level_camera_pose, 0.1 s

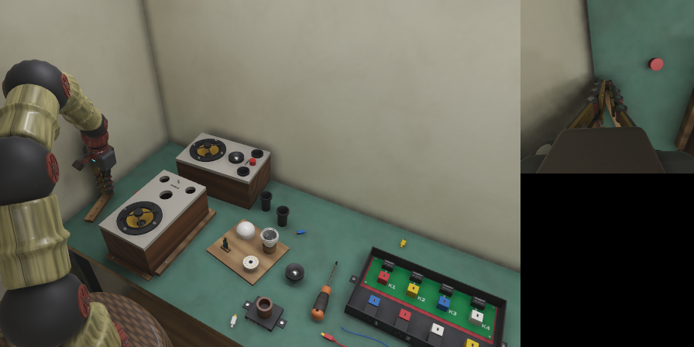R -534 917 996, -12 99 6, 86 13 -50, 8. Base. Camera 954, 0 65 76, 100 0 0
R367729499488599506586513450008 B500500500

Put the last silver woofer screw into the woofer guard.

R367728499488599506586513450000
